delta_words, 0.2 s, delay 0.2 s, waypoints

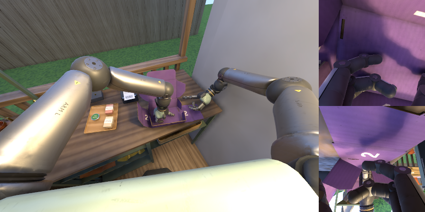R 219 603 432, -70 64 -32, 46 6 -89, 59, tips 0 -98 131, 23 -7 135, 0 -21 98, -23 -7 134. L 5 650 372, -7 100 6, 94 5 33, 59, tips 0 99 130, 23 7 135, 0 22 98, -23 8 132. Base. Head -7 53. Camera 657, 0 80 60, 100 0 0

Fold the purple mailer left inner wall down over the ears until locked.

R left 11 down 1 away 6 tipnear 7 cw 9 tipleft 8t500500500i500500500m500500500r500499500 L left 5 down 12 near 3 tipnear 1 tipleft 3 close 15t500485511i500498503m500500501r500495504 B500500500 E499501
